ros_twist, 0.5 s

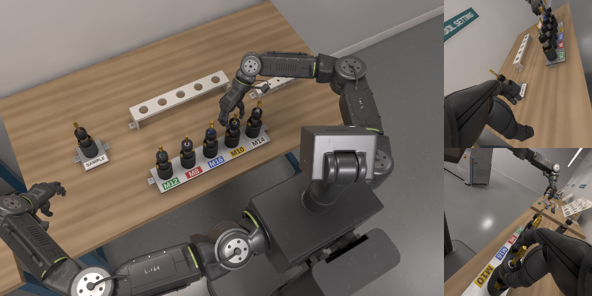R 464 -41 170, -29 -3 -96, -10 99 0, 46, tips 12 10 105, 20 69 106, 5 69 105, -8 34 55, -18 32 50. L 444 565 201, 0 0 -100, -70 71 0, 51, tips 13 -8 105, 20 -71 105, 5 -71 106, -8 -34 56, -18 -33 50. Base. Camera -79 367 1284, 38 -26 -89, -48 -87 5

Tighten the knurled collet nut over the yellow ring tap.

right_twist: {linear: {x: -0.001, y: -0.001, z: -0.016}, angular: {x: 0.00, y: 0.01, z: 0.00}}
right_gripper: {position: 0.046}
right_thumb: {thumb_x: 0.000, thumb_y: 0.000, thumb_z: 0.000}
right_index: {index_x: 0.000, index_y: 0.000, index_z: 0.000}
right_middle: {middle_x: 0.000, middle_y: 0.000, middle_z: 0.000}
right_ring: {ring_x: 0.000, ring_y: 0.000, ring_z: 0.000}
right_little: {little_x: 0.000, little_y: 0.000, little_z: 0.000}
left_twist: {linear: {x: 0.000, y: 0.000, z: 0.000}, angular: {x: 0.00, y: 0.00, z: 0.00}}
left_gripper: {position: 0.051}
left_thumb: {thumb_x: 0.000, thumb_y: 0.000, thumb_z: 0.000}
left_index: {index_x: 0.000, index_y: 0.000, index_z: 0.000}
left_middle: {middle_x: 0.000, middle_y: 0.000, middle_z: 0.000}
left_ring: {ring_x: 0.000, ring_y: 0.000, ring_z: 0.000}
left_little: {little_x: 0.000, little_y: 0.000, little_z: 0.000}
cmd_vel: {linear: {x: 0.000, y: 0.000}, angular: {z: 0.000}}
